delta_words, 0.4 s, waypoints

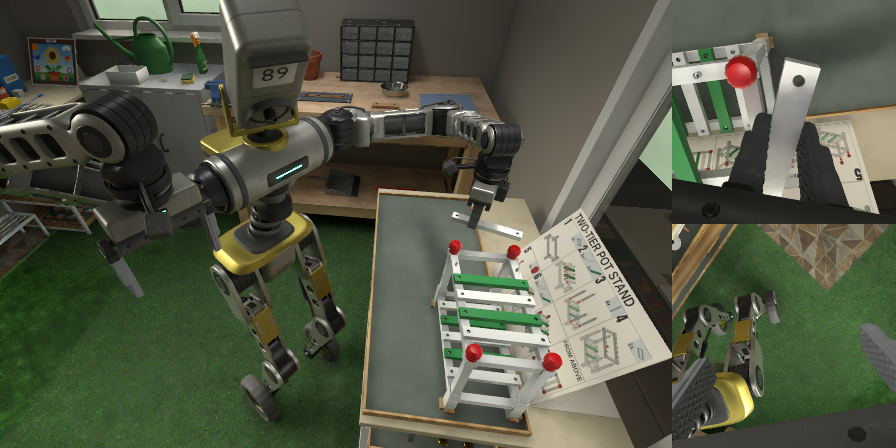R -231 370 343, 0 100 0, -69 0 -72, 110. L 324 539 633, 0 100 1, 47 0 88, 21. Base. Camera 844, -1 66 76, 100 1 0

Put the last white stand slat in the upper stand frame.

R right 0 L left 5 down 36 near 77 tipnear 1 ccw 20 close 21 B500500500
